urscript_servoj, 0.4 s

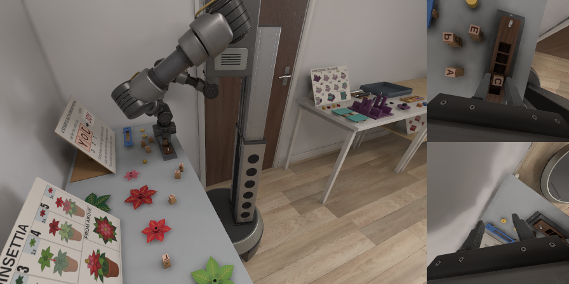R joints -5 6 4 127 12 -105 -75, 406 -331 987, 30 -6 -95, -83 47 -29, 60. L joints 56 6 -114 93 -40 -37 -92, 343 -40 847, 10 -32 -94, -96 -29 0, 32. Torso joints 940. Base. Camera 194 921 1441, -10 -84 -54, -99 11 1
servoj([-0.0909, 0.0961, 0.0693, 2.2147, 0.2119, -1.8277, -1.3150]) # right
rq_move(116) # right
servoj([0.9779, 0.1054, -1.9840, 1.6159, -0.6936, -0.6413, -1.6065]) # left
rq_move(181) # left
set_torso([0.940])
set_base([0.000, 0.000, 0.0000])

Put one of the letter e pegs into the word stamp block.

servoj([-0.0899, 0.0948, 0.0720, 2.2127, 0.2137, -1.8272, -1.3198]) # right
servoj([1.0645, 0.0355, -1.9056, 1.5391, -0.8020, -0.5321, -1.5657]) # left
set_base([0.000, 0.000, 0.0002])
